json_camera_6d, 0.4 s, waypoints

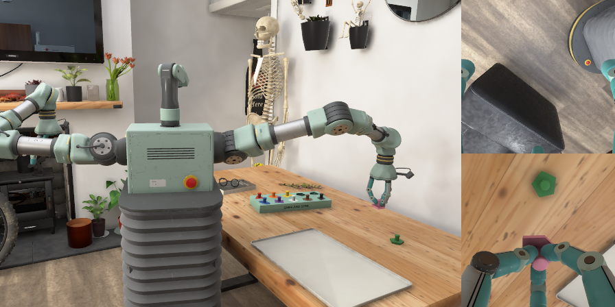R 573 182 1406, -2 98 21, -82 10 -56, 8, tips 0 -9 145, 10 7 145, -12 7 145. L -699 12 1431, -2 98 21, 99 -2 17, 142, tips 0 82 147, 71 -41 147, -71 -41 147. Base. Camera 609, 2 -98 -21
{"right": {"position": [0.573, 0.182, 1.406], "rotation": [0.569, 0.180, -0.803, -0.822, 0.102, -0.560], "gripper": 0.008, "thumb": [0.000, -0.009, 0.145], "index": [0.010, 0.007, 0.145], "middle": [-0.012, 0.007, 0.145]}, "left": {"position": [-0.699, 0.012, 1.431], "rotation": [-0.170, -0.209, 0.963, 0.985, -0.018, 0.170], "gripper": 0.142, "thumb": [0.000, 0.082, 0.147], "index": [0.071, -0.041, 0.147], "middle": [-0.071, -0.041, 0.147]}, "base": [0.000, 0.000, 0.000]}

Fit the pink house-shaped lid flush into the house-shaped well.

{"right": {"position": [0.573, 0.182, 1.408], "rotation": [0.569, 0.178, -0.803, -0.822, 0.102, -0.560], "gripper": 0.027, "thumb": [0.000, 0.016, 0.127], "index": [-0.022, -0.012, 0.116], "middle": [0.020, -0.012, 0.117]}, "left": {"position": [-0.699, 0.012, 1.433], "rotation": [-0.169, -0.207, 0.964, 0.985, -0.017, 0.170], "gripper": 0.142, "thumb": [0.000, 0.082, 0.147], "index": [0.071, -0.041, 0.147], "middle": [-0.071, -0.041, 0.147]}, "base": [-0.019, -0.017, 0.074]}
